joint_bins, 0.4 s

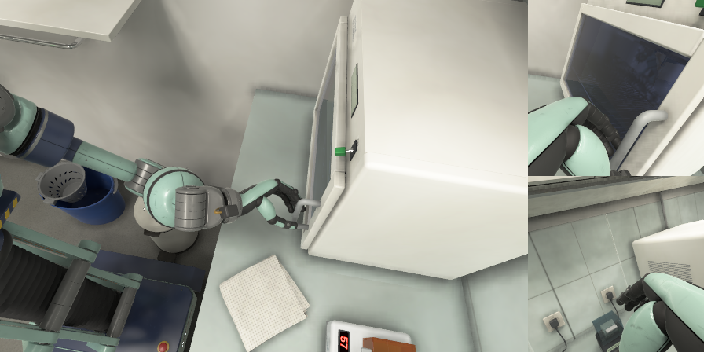R joints 59 69 -20 139 -129 89 -69, 500 -289 381, 66 47 -58, 68 -71 19, 96, tips 15 -12 123, 21 106 124, 4 106 125, -13 107 122. L joints 35 12 -25 113 -24 -96 110, 649 206 170, 81 -19 -55, -23 -97 0, 25, tips 15 -27 124, 21 -67 125, 4 -68 125, -12 -67 122. Torso joints 415. Camera 592 -46 723, -4 52 -85, 99 16 6

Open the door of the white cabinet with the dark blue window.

128 128 128 128 128 128 128 255 128 128 128 128 128 128 128 128 128 128 128 128 128 128 128 128 128 128 128 33 128 124 128 128 132 128 128 134 128 128 133 128 128
